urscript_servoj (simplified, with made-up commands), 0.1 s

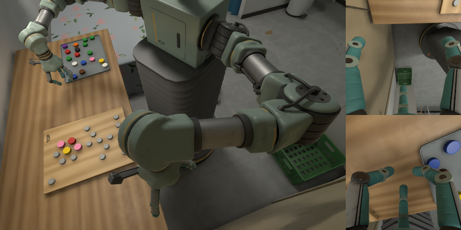R joints 93 71 -106 100 -119 92 -8, 441 -448 860, 0 0 -100, -98 -18 0, 40, tips 0 -28 146, 24 14 147, -24 14 147. L joints 117 52 -103 93 -115 121 -91, 496 329 1078, 0 0 -100, 0 -100 0, 142, tips 0 82 147, 71 -41 147, -71 -41 147. Torso joints 338. Base. Camera 557 441 1574, -37 -37 -85, -66 75 -4
right: servoj([1.6201, 1.2444, -1.8424, 1.7495, -2.0725, 1.6009, -0.1475])
right: rq_move(182)
right: set_thumb([0.000, -0.028, 0.146])
right: set_index([0.024, 0.014, 0.147])
right: set_middle([-0.024, 0.014, 0.147])
left: servoj([2.0427, 0.9061, -1.7907, 1.6263, -2.0022, 2.1142, -1.5864])
left: rq_move(0)
left: set_thumb([0.000, 0.082, 0.147])
left: set_index([0.071, -0.041, 0.147])
left: set_middle([-0.071, -0.041, 0.147])
set_torso([0.338])
set_base([0.000, 0.000, 0.0000])

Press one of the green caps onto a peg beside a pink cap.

right: servoj([1.6369, 1.3939, -1.8545, 1.7230, -2.0715, 1.6097, -0.3626])
right: rq_move(181)
right: set_index([0.024, 0.014, 0.146])
right: set_middle([-0.024, 0.014, 0.146])
left: servoj([2.0423, 0.9054, -1.7910, 1.6253, -2.0025, 2.1141, -1.5868])
set_base([0.000, 0.000, 0.0003])
